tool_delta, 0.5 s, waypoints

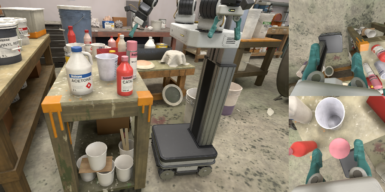R -62 139 1002, -47 88 -2, -3 0 100, 72. L 274 74 617, 0 100 0, -98 0 21, 72. Camera 1190, 2 46 89, 100 -5 0

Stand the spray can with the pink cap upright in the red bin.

R490502517500500500500 L500500500
